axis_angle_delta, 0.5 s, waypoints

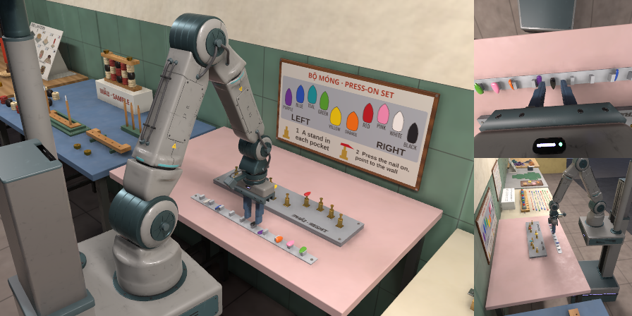R 420 61 862, 0 0 -100, -13 99 0, 30. Base. Camera -279 -731 1581, 56 69 -45, 78 -63 1

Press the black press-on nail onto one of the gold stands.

position: 0.1 0.0 -0.9; rotation: 0.03 -0.05 1.00 0.3
base: 0.0 0.0 0.0
